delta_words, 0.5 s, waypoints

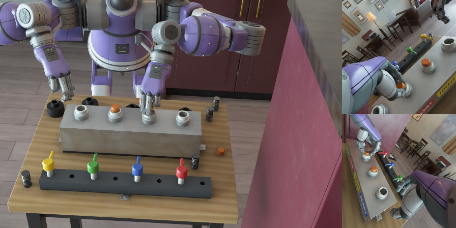R -268 781 1052, 0 100 0, 56 0 -83, 46, tips 15 16 124, 24 77 125, 6 77 125, -10 40 66. L -19 824 1046, 0 100 -1, 24 1 97, 16, tips 14 -30 124, 24 -60 125, 6 -62 125, -10 -43 56. Base. Camera 1789, 3 63 78, 100 -5 0

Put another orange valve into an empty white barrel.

R right 60 up 10 away 60 ccw 15 close 9t501508500i499495500m500495499r500500499 L down 2 tipaway 0 open 4t500503500i500497500m500497500r500500500 B500500500
